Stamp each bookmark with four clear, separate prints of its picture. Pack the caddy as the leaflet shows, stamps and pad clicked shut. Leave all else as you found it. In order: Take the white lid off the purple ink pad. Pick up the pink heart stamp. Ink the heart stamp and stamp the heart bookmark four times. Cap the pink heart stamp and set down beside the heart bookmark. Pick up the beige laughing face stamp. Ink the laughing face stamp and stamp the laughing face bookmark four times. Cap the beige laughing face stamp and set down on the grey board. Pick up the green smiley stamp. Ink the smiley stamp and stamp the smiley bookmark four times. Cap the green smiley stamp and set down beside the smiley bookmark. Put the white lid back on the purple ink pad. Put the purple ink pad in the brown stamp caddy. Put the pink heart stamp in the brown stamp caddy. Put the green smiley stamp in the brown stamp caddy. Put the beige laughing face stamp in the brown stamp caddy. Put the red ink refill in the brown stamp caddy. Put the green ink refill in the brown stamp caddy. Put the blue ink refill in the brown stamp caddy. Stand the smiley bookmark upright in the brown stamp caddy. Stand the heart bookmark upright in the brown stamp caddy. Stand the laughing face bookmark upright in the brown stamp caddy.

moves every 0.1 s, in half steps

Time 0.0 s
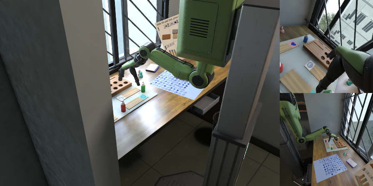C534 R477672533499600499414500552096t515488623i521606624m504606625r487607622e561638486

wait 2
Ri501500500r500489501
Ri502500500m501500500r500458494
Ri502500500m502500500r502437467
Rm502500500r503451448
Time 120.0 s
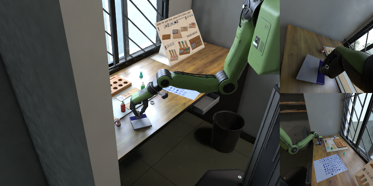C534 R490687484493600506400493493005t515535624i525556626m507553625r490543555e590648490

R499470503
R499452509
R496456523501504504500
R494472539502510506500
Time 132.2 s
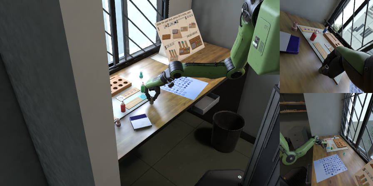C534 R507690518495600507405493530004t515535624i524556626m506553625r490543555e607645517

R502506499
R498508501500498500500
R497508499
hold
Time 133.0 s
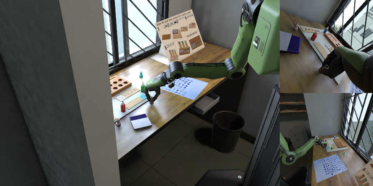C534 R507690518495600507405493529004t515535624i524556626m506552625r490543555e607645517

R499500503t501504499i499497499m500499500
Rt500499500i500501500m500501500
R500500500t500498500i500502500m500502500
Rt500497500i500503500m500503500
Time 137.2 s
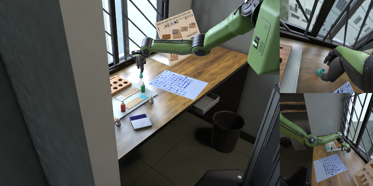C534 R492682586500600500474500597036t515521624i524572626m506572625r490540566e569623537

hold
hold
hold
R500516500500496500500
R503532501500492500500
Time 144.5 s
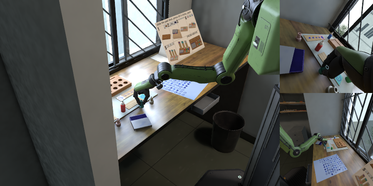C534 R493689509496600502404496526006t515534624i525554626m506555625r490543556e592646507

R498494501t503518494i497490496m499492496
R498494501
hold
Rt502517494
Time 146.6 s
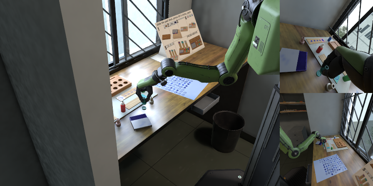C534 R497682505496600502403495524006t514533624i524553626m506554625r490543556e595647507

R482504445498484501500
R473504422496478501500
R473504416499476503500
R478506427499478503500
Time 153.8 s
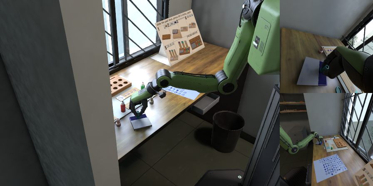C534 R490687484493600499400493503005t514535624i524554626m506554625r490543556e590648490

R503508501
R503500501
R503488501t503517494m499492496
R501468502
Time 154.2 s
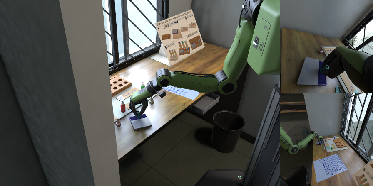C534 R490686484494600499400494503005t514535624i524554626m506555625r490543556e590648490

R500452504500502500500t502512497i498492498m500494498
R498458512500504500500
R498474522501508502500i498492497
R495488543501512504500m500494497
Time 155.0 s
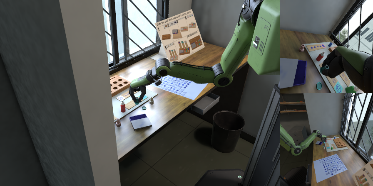C534 R488680504491600501403491524005t514534625i525554626m506555625r490543556e588646503

R488520589499530496500
R491518570499524496500
R493514548499518496500t502514496
R496520527t502513496i498493498
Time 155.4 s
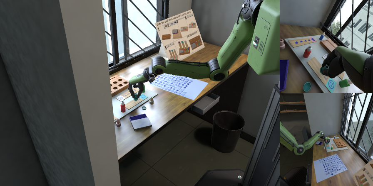C534 R486683517494600501408495539005t514534625i525554626m506555625r490543556e585644511

R498526516
R501526508
R501518504500498500500
R503510501
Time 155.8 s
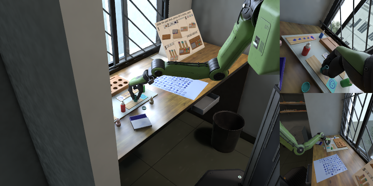C534 R486687518494600501408494538005t514534625i525554626m506555625r490543556e585644512

R503510501t503515495i497493497m499494497
Rt503516494i497492496m499493496
Rt503518494i497491496m499492496
R503508501
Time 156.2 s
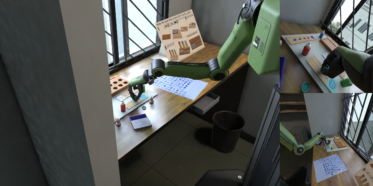C534 R486687518494600501408494538004t514535624i525554626m505554624r490543556e585644512

R503500501t503517494
R503490501500500500500
R501482497
R502476488t502511496i497492497m501495498
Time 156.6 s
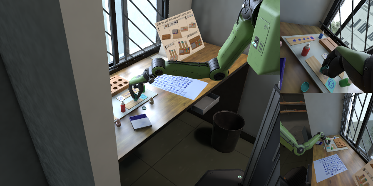C534 R486685518494600501408494538004t514535624i525554626m505554625r490543556e586644512

R503482469500492500500
R505492448499484498500
R508500424499476498500
R511500403500470500500
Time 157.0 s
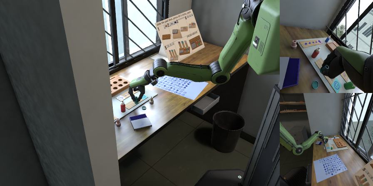C534 R487683509494600501405494529005t515535624i524554626m506555625r490543556e587645507

R512500394500466500500
R513500396500468500500
R508502417500474500500
R505504442500482500500
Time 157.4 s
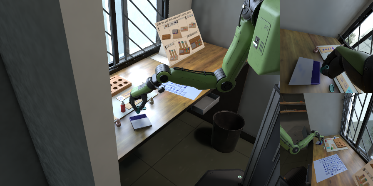C534 R490683489494600500400494508005t515535624i524554626m506555625r490543556e589648494

R504514466500490500500t502513496i498492497
R503526480498496501500
R502528488
R500520496t501512496
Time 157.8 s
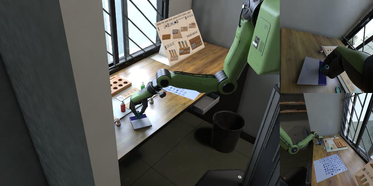C534 R490687484494600499400494503005t515535624i524554626m506555625r490543556e590648491

hold
R501510502499500498500t502514496m499494497
Rt502516495i498491497m499493497
Rt502518494m500492496
R503508501i497491497m500493497
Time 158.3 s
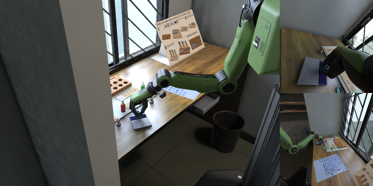C534 R490688484493600499400493503004t514535624i525554626m506554625r490543556e590648490

R501500502
R500488500t502517494
R499466503
R498450507502502499500t501511497i498492497m500495497
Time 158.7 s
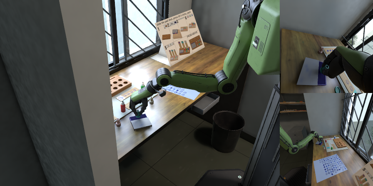C534 R490685484494600499400494503004t515535624i524555626m506555625r490543556e589648491

R497456519501504502500
R493474531501508502500
R487492555500516504500t501512496
R482500578500522506500
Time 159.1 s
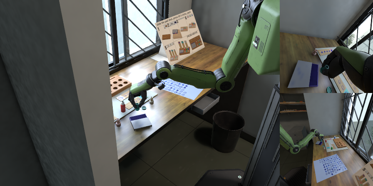C534 R488678490492600500401492510005t514535624i525554626m506555625r490543556e588647495

R476512596501528502500
R472518597499530498500
R474520581499526496500
R482520559499520496500t502514496i497491497m500494498
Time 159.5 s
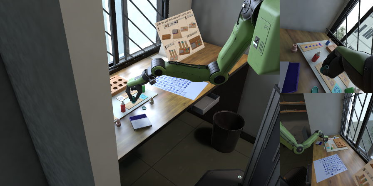C534 R483682508493600501404493529005t514535624i525554626m506555625r490543556e583645506

R491524536499512496500t503515495i497491496m500493497
R497528520t502512497i497492497m500494498
R499526509m500494497
R500518504501498502500t502512496i498492497
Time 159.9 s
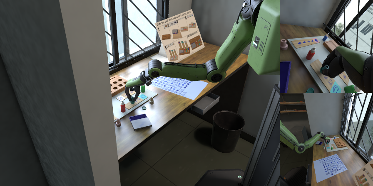C534 R482686513494600500406495534005t514535624i524555626m506555625r490543556e581643508

R500510500
Rt502514495i498492497
R501510502t502516495i497491497m499493497
Rt502518494i497490496
R503508501
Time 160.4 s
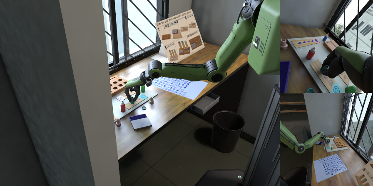C534 R482687514493600501406493533004t514535624i524554626m505554625r490543556e582644508

R503500501
R502488499501502497500
R501466497499502498500
R501448491t502511496i498493497m501495497
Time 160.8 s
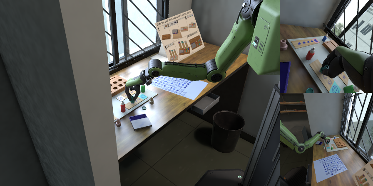C534 R482684514494600501406494534004t514535624i525554626m505554625r490543556e582643509

R506456483501498502500
R510476470501490502500
R516494444501480504500m500495498
R524502419502470506500
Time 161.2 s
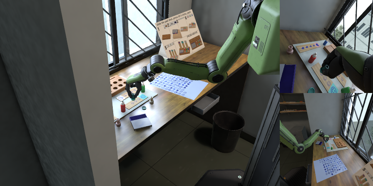C534 R484678507492600501404492528005t514535624i525554626m506555625r490543556e583645506

R528514403501468502500
R526522402499470498500
R519524417498476494500
R513522441498484494500
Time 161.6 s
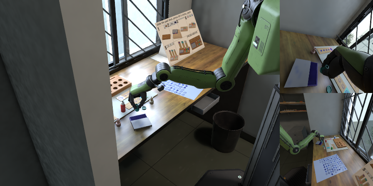C534 R489682489493600500401493508005t514535624i525554626m506555625r490543556e589648494

R508526465499490496500t502513496i497492497m499494497
R505530481t502512496
R503528490t502512497
R500520496m500495498
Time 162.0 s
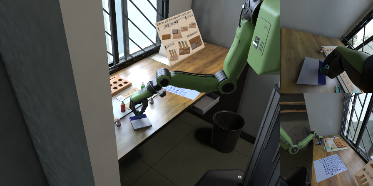C534 R490687484494600499400494503005t514535624i525554626m506555625r490543556e590648491

R500510500500500500500
Rt502514495m500495498
R500510500t502515495i497491497m500493497
Rt503517494i497490496
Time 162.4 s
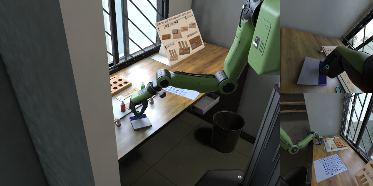C534 R490688484494600499400494503004t514535624i524554626m506555625r490543556e590648490

R503508501
R501500502
R501488502
R499468503
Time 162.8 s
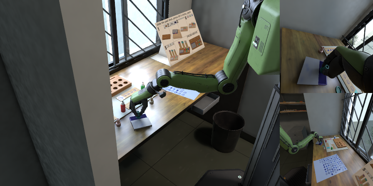C534 R490687484494600499400494503004t514535624i524555626m506555625r490543556e590648490

R498452505500502500500t502511496i498492497m500495497
R492456518501506502500
R485472534501510504500
R473490558502516506500m500495498
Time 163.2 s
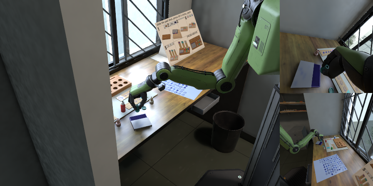C534 R488679488493600500400493507005t514535624i525554626m506555625r490543556e587648493

R465502574502520506500
R461514580501524502500
R462520578499524496500
R469520562498520494500t502513496
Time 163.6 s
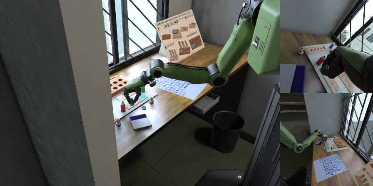C534 R481681503492600501403492522005t514535624i525554626m506555625r490543556e581645502

R478518543499516496500t502514496i497491497m500493497
R489522526499508498500t502516495i497490497
R495526515t502512497i498492497m500495498
R500526506
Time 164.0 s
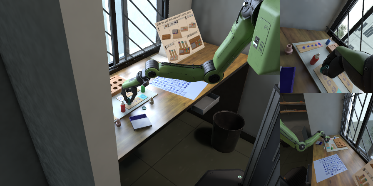C534 R478686509494600500404494529005t514535624i525554626m506555625r490543556e578643505

R501518502
R500510500t502512496
Rt502514495i497492497m500494497
Rt502516495
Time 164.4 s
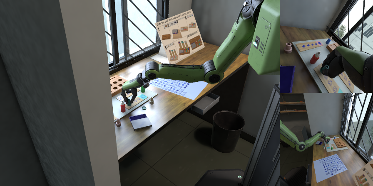C534 R478687509493600500404494529005t514535624i525554626m506555625r490543556e578643505

Rt503517494i497491497m500493497
hold
R502500499i497490496
R502490499t502517494
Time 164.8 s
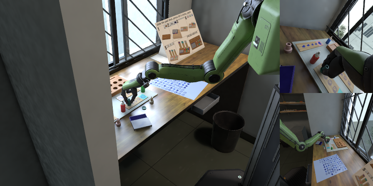C534 R478687509494600500404494529004t515535624i525554626m506555625r490543556e578643505

R506480498
R514474497t502512496i497492497m500495497
R532480494
R550490491
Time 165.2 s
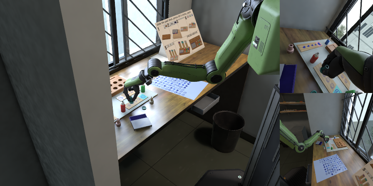C534 R482683508494600501404494529005t514535624i524555626m506555625r490543556e580644506

R565496489i498492497
R569496490
R560496489500498500500t502513496m499494498
R544498491t502514495i497491497m499493497
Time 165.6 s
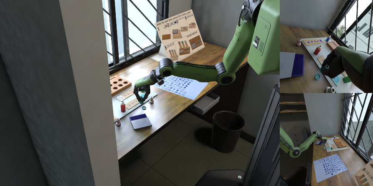C534 R495682507494600501404494528005t514535624i525554626m506555625r490543556e593646507

R523500493t502513496i497492497
Rt502512496m500495497
hold
Rm500495498
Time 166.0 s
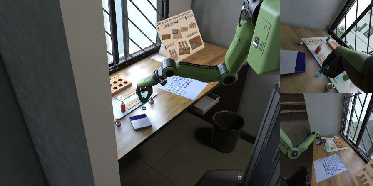C534 R497682506494600500404494528005t515535624i524555626m506555625r490543556e596647508

hold
hold
hold
R498506501499504487500
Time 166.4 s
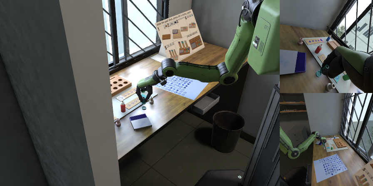C534 R497682506494600500404495528005t515535624i524555626m506555625r490543556e596647508

R494512500497510475500
R491514499495514470500m500494497
R492516501495514470500
R494518502495510472500
